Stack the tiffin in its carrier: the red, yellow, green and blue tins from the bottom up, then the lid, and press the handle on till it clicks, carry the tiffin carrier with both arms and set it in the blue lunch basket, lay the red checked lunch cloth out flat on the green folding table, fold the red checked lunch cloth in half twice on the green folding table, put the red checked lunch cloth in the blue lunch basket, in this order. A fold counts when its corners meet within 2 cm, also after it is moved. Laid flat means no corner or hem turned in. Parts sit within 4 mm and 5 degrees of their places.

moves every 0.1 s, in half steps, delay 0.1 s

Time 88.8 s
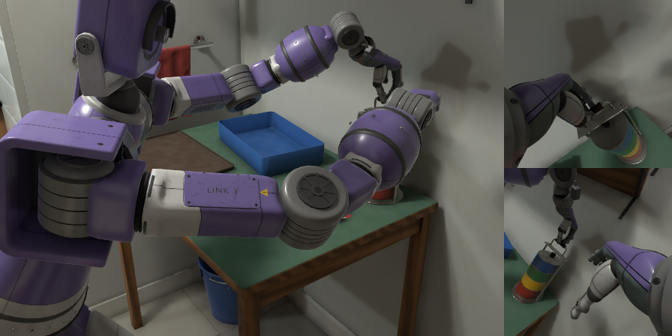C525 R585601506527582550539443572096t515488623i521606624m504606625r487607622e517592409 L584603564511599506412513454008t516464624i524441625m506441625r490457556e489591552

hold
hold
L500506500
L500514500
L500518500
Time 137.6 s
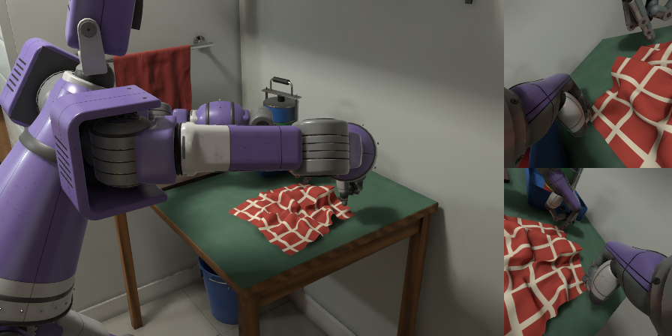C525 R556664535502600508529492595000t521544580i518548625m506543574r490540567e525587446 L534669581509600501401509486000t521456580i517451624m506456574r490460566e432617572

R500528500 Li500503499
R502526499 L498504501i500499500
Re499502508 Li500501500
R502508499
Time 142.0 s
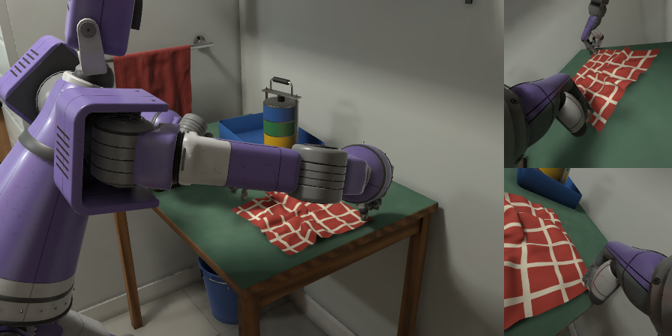C525 R567669528502600509529491595000t521544580i517548625m506543574r490540567e524595443 L489662545509600501401509486000t521456580i517452625m506456574r490460566e396623580

L501530502e496504498
L501522502
L500512500
Ri500499499 L497506500
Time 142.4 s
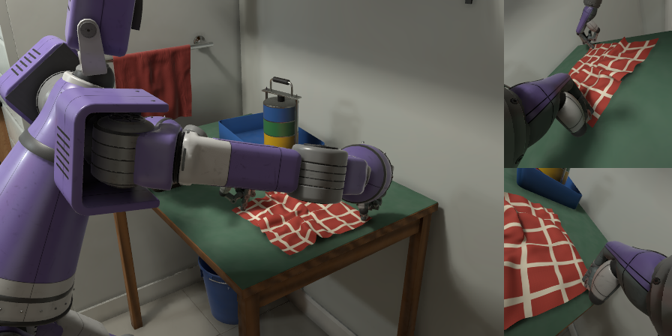C525 R567669528502600509529491595000t521544580i517548625m506543574r490540567e524595443 L489669545509600501401509486000t521456580i518452625m506456574r490460566e395625579

L489504502
L481504506
Ri499503501 L478506509i500502499
Ri499504501 L477506510
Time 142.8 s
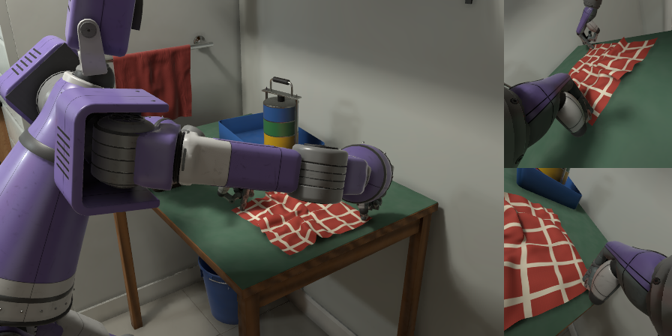C525 R567669528502600509529491595000t521544580i517549624m506543574r490540567e524595443 L487668545509600501401509486000t521456580i517449626m506456574r490460566e392624580

Ri500497499 L477506510i500503499
Ri500501500 L480506507i501508498
Ri501494498 L488506505i501508497
Ri500499500 Li500505498
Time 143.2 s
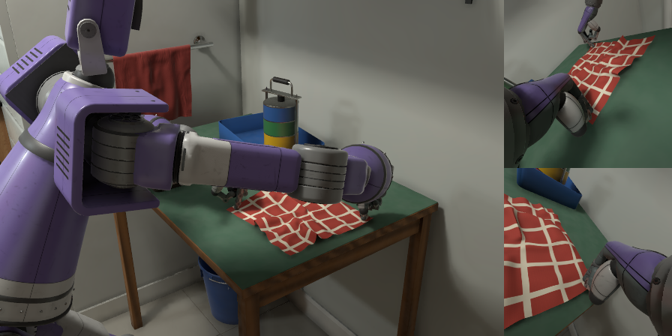C525 R567669528502600509529491595000t521544580i517549624m506543574r490540567e524595443 L483669547509600501401509486000t521456580i517450625m506456574r490460566e389622580

Ri501493497 Li500501500
Ri501496498 Li500502499
Ri501494498 Li500501500
R499506496 Li500501500
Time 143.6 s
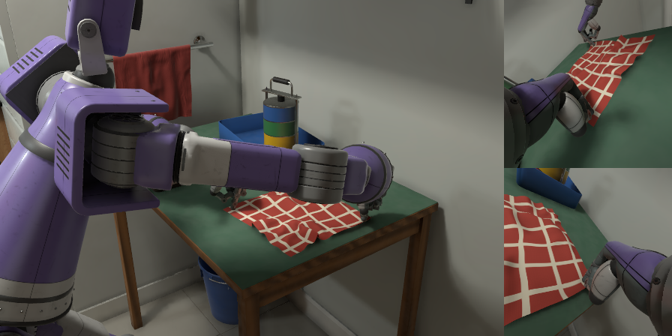C525 R567669528502600509529491595000t521544580i518546623m506543574r490540567e524595443 L483669547509600501401509486000t521456580i517454624m506456574r490460566e389622580

Ri501495498
Ri502492496 Li499500500
L499496498
L497480500
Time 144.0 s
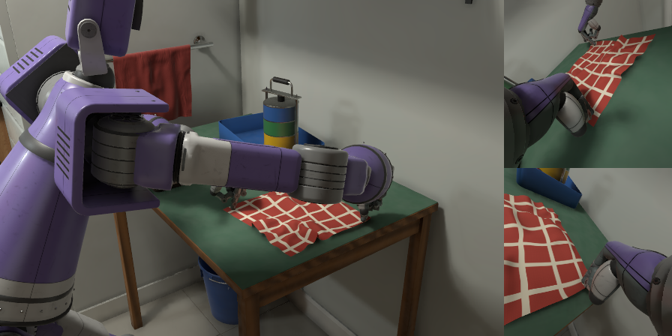C525 R567669528502600509529491595000t521544580i519540621m506543574r490540567e524595442 L483669547509600501401509486000t521456580i517454624m506456574r490460566e389622580

Ri500497499 L502460499i500499500
L506444495
L518448478500504500500
L537470451500512500500
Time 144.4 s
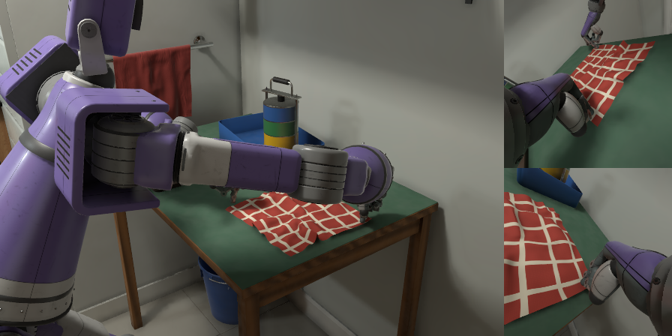C525 R567669527502600508529491595000t521544580i520538620m506543574r490540567e524595442 L484660546509600501401509486000t521456580i518455624m506456574r490460566e392620582

Ri500496498 L553490427500516500500e581526480
Ri499498499 L561496417500518500500
Ri499499499 L565498413500518500500
L565500413500520500500
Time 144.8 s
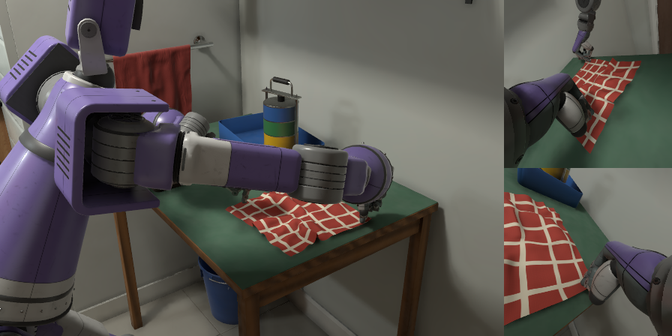C525 R567669527502600508529491595000t521544580i519537620m506543574r490540567e524595442 L495657532509600500400509497000t521456580i518455624m506456574r490460566e410626576

Ri499500500 L567500412500520500500
Ri498502501 L565498413500518500500e587508453
Ri498503501 L564498415499518498500e582502451
Ri498502501 L562502419499518498500e573500449
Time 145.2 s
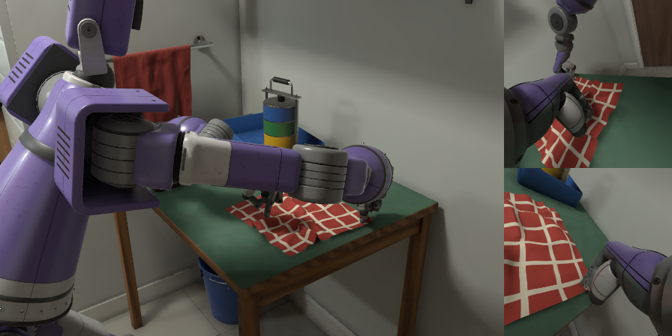C525 R567669527502600508529491595000t521544580i519538620m506543574r490540567e524595442 L508657514508600499401508511000t521456580i518455624m506456574r490460566e428628566

Ri498503501 L553514430499516498500
Ri497503502 L534532454502510499500
Ri497504501 L516546475
Ri497504502 L506540492499502498500
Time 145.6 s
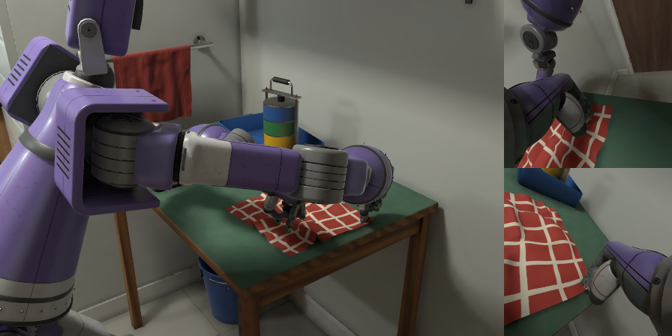C525 R567669527502600508529491595000t521544580i519538621m506543574r490540567e524595442 L518662501508600499402508520000t521456580i518455624m506456574r490460566e436630558

Ri498503501 L502532499
Ri497504502 L500528503
L500520500
Ri497505502 L500510500
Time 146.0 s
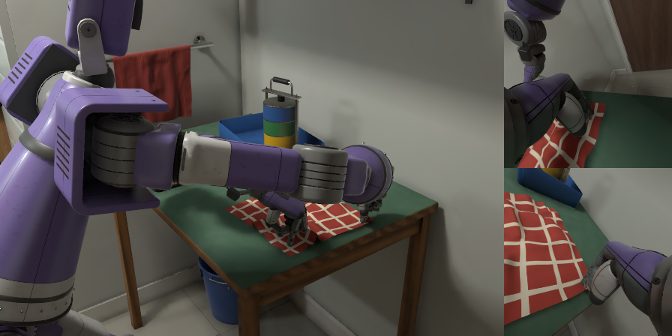C525 R567669527502600508529491595000t521544580i519539621m506543574r490540567e524595442 L518668501509600498403509521000t521456580i518455624m506456574r490460566e434632557

L499504498
Ri496505501 L493502495
Ri495507502 L489502491
L487502488i500499500
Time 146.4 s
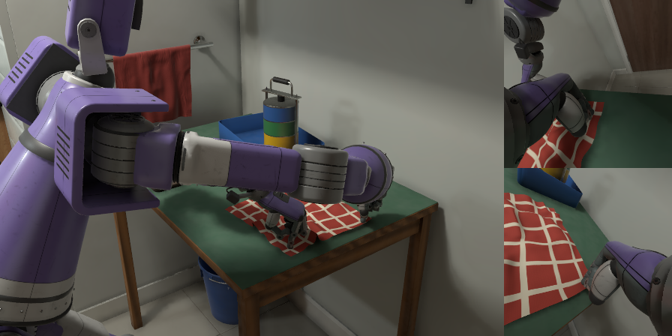C525 R567669527502600508529491595000t521544580i519540621m506543574r490540567e524595442 L517669500509600498403509521000t521456580i518454624m506456574r490460566e434633557

L489502488
Ri496506502 Li500499501
R501498502 L499496498
R501488502i496505502 L500486500i499497501
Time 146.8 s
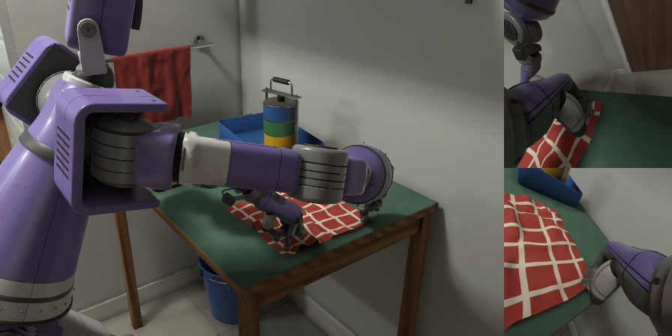C525 R567669527502600508529492595000t521544580i518542621m506543574r490540567e524595442 L516669498509600498403509521000t521456580i518454624m506456574r490460566e433633556

R501472502i496505502 L500470500i499497501
R498454501i499501501 L500454500i500499500e516480510
R500456500 L500456500
R500474500
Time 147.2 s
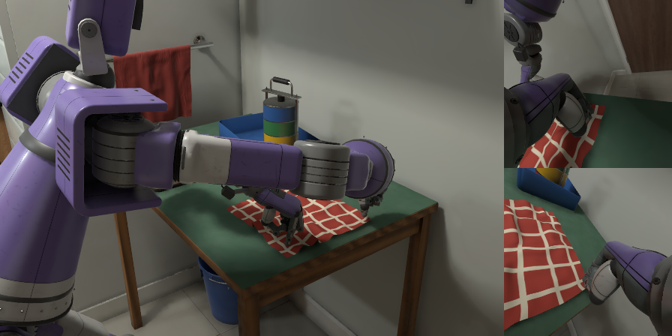C525 R567663528502600508529491595000t521544580i517548625m506543574r490540567e525590440 L515662498509600498403509521000t521456580i517452624m506456574r490460566e436630558

L500494500
hold
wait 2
R500500500
R501490502i500501500e497504497 L502492499e496502490
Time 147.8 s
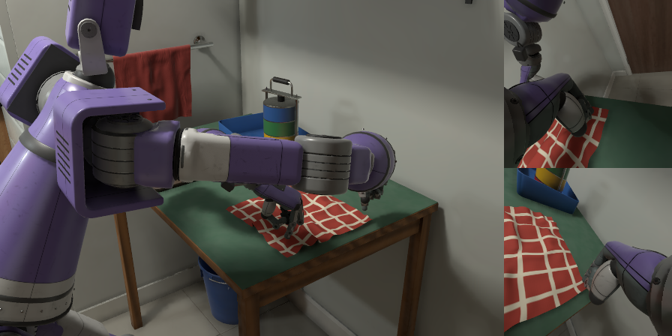C525 R567661527502600508529491595000t521544580i517547624m506543574r490540567e525590440 L515660498509600498403509521000t521456580i518452624m506456574r490460566e436630558

R501474502502500499500e493510492 L503478500e490500480
R501458502e486508491 L501460502502500499500e486488472
R502446499e483500493 L500448503e487476474
R503440500499500498500e483490499 L500442500502500499500e490468477
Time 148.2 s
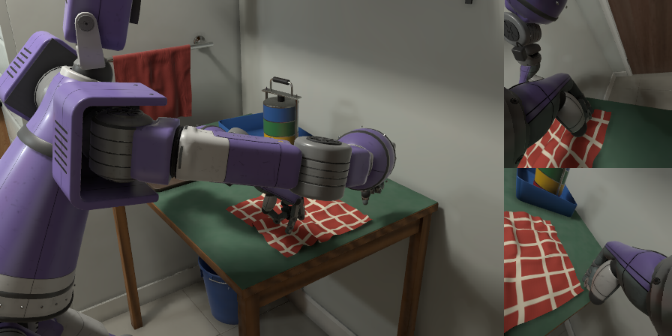C525 R567654528503600509529490595000t521544580i517548624m506543574r490540567e523590439 L516654498509600498403509521000t521456580i518452624m506456574r490460566e434628553

R501444502500500497500e483484502 L500446500e491466478
R498450501e481478506 L501452502e490462482
R500454500e481474509 L501454502e488458484
R500454500e479474513 L500456500e488456484
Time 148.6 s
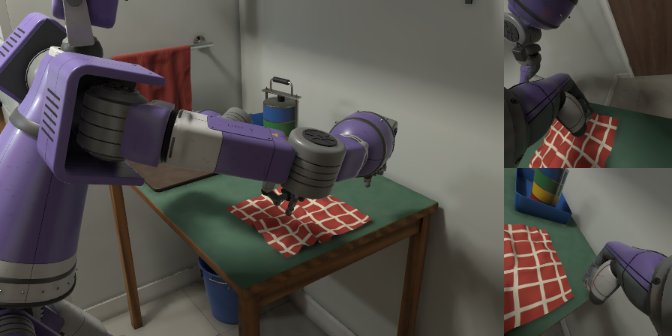C525 R568642528504599509529490595000t521544580i517548624m506543574r490540567e519586439 L516643499510600499403510521000t521456580i518452624m506456574r490460566e432620549

R500458500e478472517 L500458500e485456483
R500458500e475470520 L500458500e484454482
R500462500e470470524 L499460498e484456479
R497468500e465470530 L499466498e482458476
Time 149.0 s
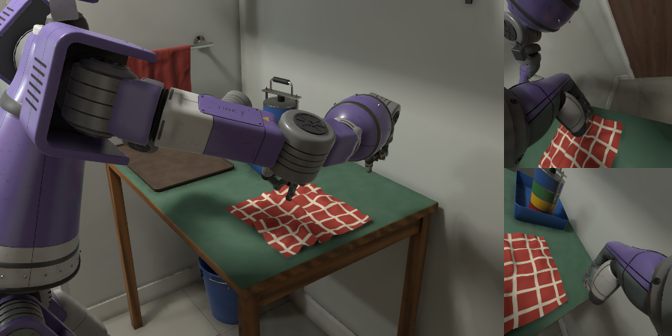C525 R568633528504599509529490595000t521544580i517548624m506543574r490540567e514580443 L516633499510600499403510521000t521456580i518452624m506456574r490460566e430610545

R496486498498500501500e459468544 L497480497e476458473
R496508498497500503500e468486539 L496500498498500501500e480482477
R496514498e483502523 L497508500e490500485
R499514498498500501500
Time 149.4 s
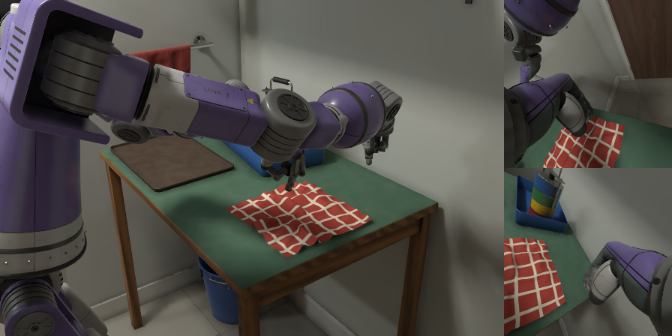C525 R567631527502600508529491595000t521544580i517548624m506543574r490540567e507577451 L516631498509600498403509521000t521456580i518452624m506456574r490460566e425606541

hold
L502494499500500500500
L500498500
L498500515500498500500
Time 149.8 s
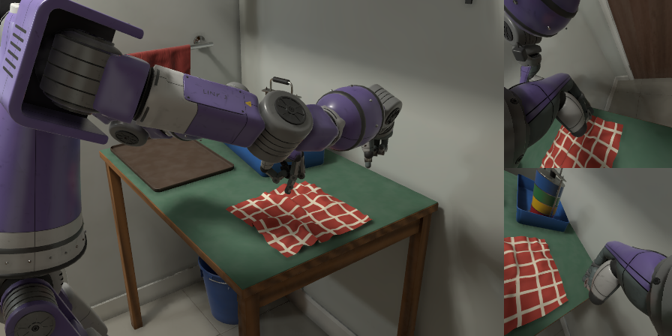C525 R567632527502600508529491595000t521544580i517548624m506543574r490540567e508577450 L515631498509600498403509521000t521456580i518452624m506456574r490460566e426606541

R500498500 L494506532500496500500
R489508496 L489516557500494500500
R475522490 L485522577500492500500
R456540483 L481526594500490500500
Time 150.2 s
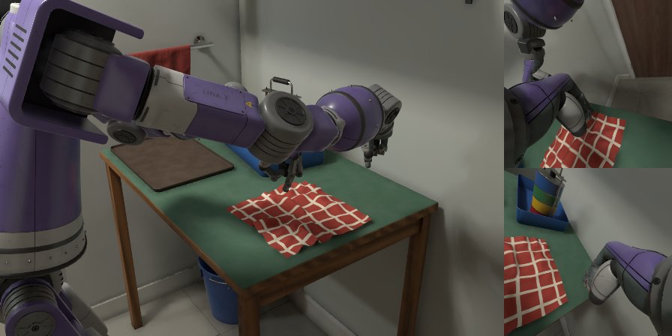C525 R565633527503600508529492595000t521544580i517548624m506543574r490540567e507580447 L514633506508600498402509518000t521456580i518452624m506456574r490460566e420607546

R435556477 L481528599500488500500
R424566474 L481528599500488500500
R420572472 L479528601500488500500
R424570474 L479528601500488500500
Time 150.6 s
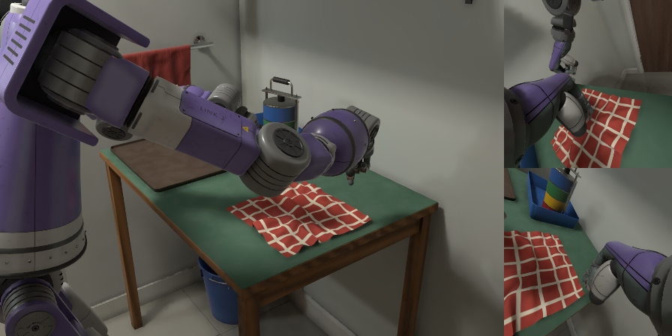C525 R552645522503600508529491595000t521544580i517548624m506543574r490540567e503590433 L510639526509600499401509510000t521456580i518452624m506456574r490460566e410606554

R427570474 L479528601503488500500
R445570479 L481530602501488502500
R468566488 L481528599500490500500
R486554496 L482528598500490500500
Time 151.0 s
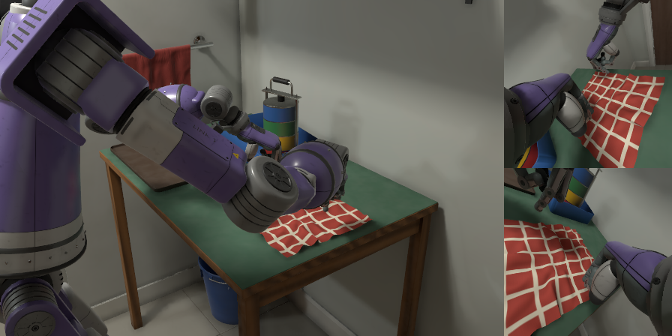C525 R539659517503600508529491595000t521544580i517548624m506543574r490540567e498598427 L505645547508600500400508502000t521456580i518452624m506456574r490460566e403604560

R496540501 L483526592500490500500
R500530500 L485522574500492500500
R502526499e499502508 L490514552502494499500e489488515
R500516500 L495506528
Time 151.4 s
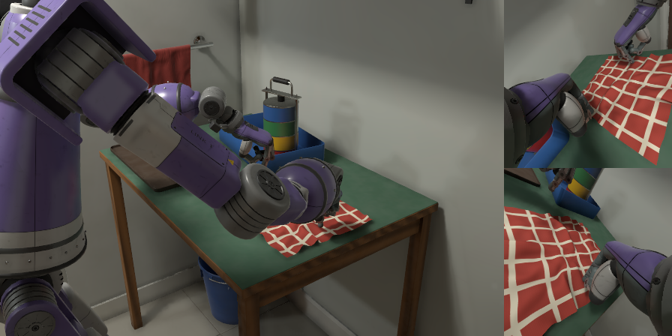C525 R538667517502600508529491595000t521544580i517548624m506543574r490540567e496600429 L502650564508600500400508496000t521456580i518452624m506456574r490460566e399601563

R502506499 L498502510500498500500
R506502492i499503501
R513502481
R519502473
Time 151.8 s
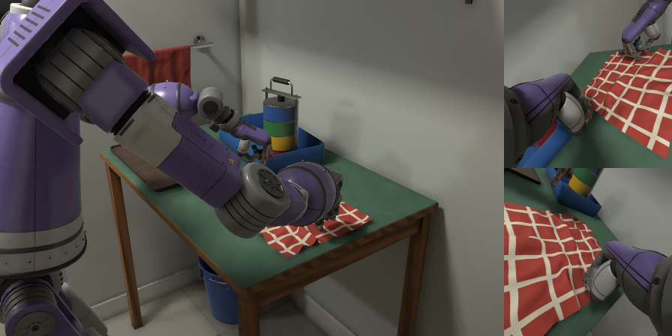C525 R539669516502600509529491595000t521544580i517549625m506543574r490540567e497599428 L501651567509600500401509494000t521456580i518452624m506456574r490460566e399601564

R519502470i500502501
R519502470
R519504470i500499500
R519504470i500495498
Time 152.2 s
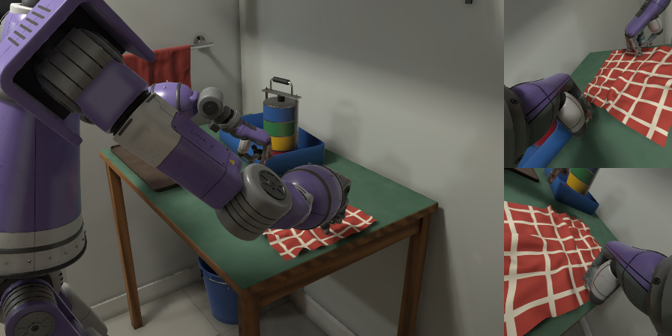C525 R542668511503600509529491595000t521544580i517553626m506543574r490540567e497599425 L501651566509600500401509494000t521456580i518452624m506456574r490460566e399601564

R520502469i501494498
R519502470
R517502471i501492497
R513502481
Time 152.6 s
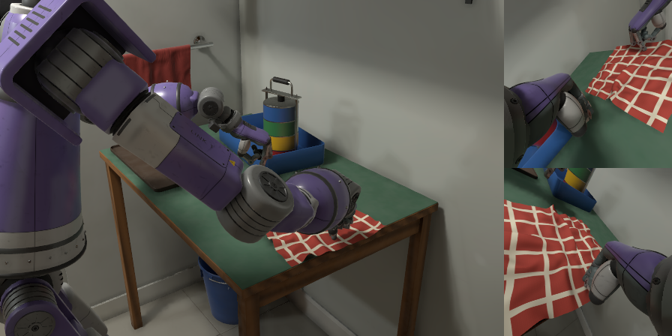C525 R546669506503600509529491595000t521544580i517548625m506543574r490540567e498598422 L501651566509600500401509494000t521456580i518452624m506456574r490460566e399601564

Ri501495498
R502490499i500497499
R500478500i500499500
R500462500i499502501
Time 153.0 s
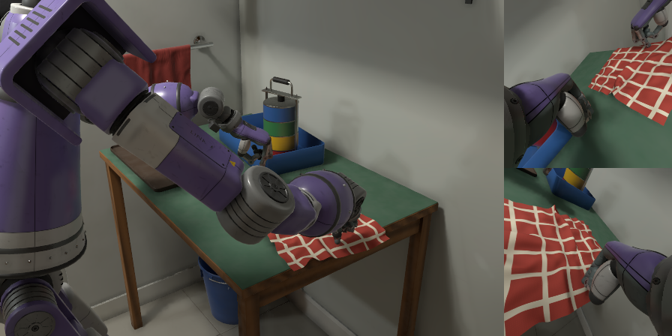C525 R547668504503600508529491595000t521544580i518542622m506543574r490540567e498597421 L501651566509600500401509494000t521456580i518452624m506456574r490460566e399601564

R500454500i499504501
R502464499
R500482500
hold
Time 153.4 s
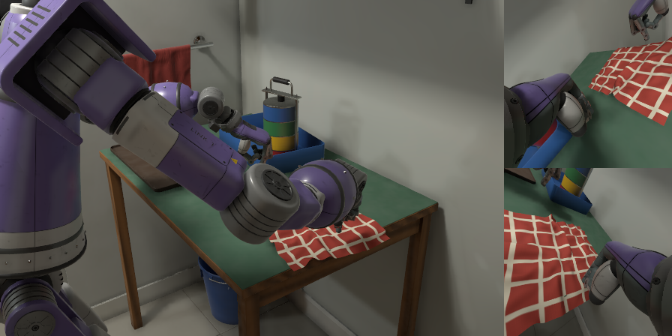C525 R547660503503600508529491595000t521544580i518545624m506543574r490540567e500595418 L501651566509600500401509494000t521456580i518452624m506456574r490460566e399601564

hold
hold
B495497500
B484490500
B470481499
